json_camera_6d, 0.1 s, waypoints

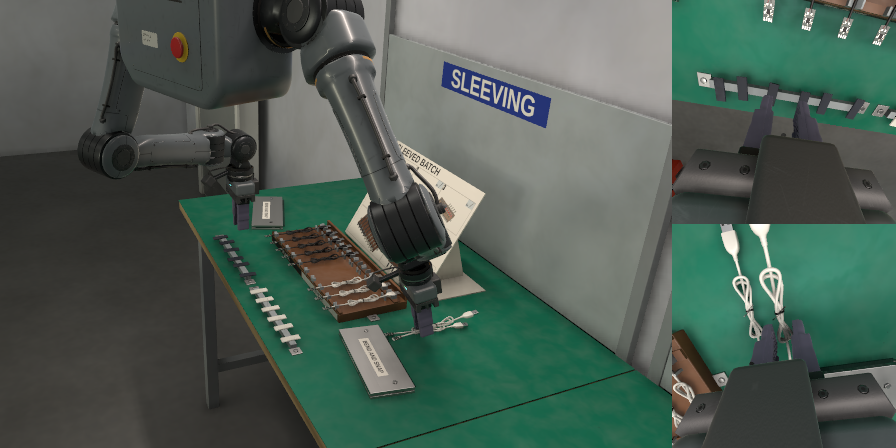R 185 216 1397, 18 87 46, 27 41 -87, 20. L -246 -4 1715, -4 91 41, 42 39 -82, 26. Base. Camera 809, 4 -91 -41
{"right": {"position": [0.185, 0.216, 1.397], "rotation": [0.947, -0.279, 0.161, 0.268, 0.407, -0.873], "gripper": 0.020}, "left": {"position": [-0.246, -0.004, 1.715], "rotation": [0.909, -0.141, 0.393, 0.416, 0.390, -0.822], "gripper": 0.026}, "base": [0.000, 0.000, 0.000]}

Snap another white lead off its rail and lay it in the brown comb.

{"right": {"position": [0.173, 0.200, 1.405], "rotation": [0.949, -0.268, 0.168, 0.269, 0.406, -0.873], "gripper": 0.000}, "left": {"position": [-0.246, -0.004, 1.715], "rotation": [0.909, -0.141, 0.393, 0.416, 0.390, -0.822], "gripper": 0.026}, "base": [0.000, 0.000, 0.000]}
